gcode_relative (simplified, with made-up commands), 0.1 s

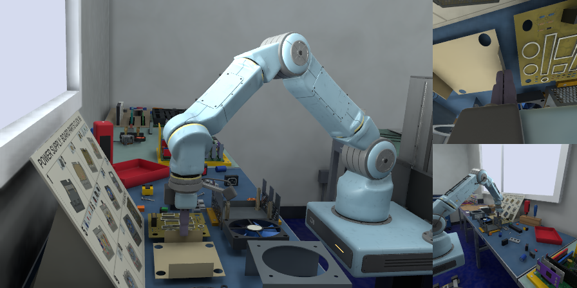R 598 240 46, 0 0 -100, 0 -100 0, 0. Base. Camera 693 1067 411, -18 -96 -21, -98 17 6

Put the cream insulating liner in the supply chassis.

G91 G1 X-4.0 Y-6.0 Z10.7 A0.0 B0.0 C0.0 S0.2
